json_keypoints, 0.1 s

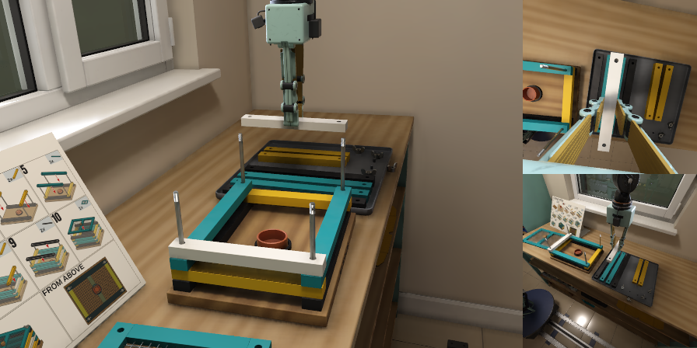R 826 -346 197, 2 -1 -100, 50 -86 2, 29. Base. Camera 31 433 492, 71 -60 -37, -66 -75 -5
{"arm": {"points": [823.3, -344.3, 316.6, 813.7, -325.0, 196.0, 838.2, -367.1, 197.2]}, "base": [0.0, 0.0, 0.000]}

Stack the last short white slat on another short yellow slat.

{"arm": {"points": [796.1, -314.2, 350.4, 788.0, -300.2, 230.4, 804.3, -327.7, 230.4]}}
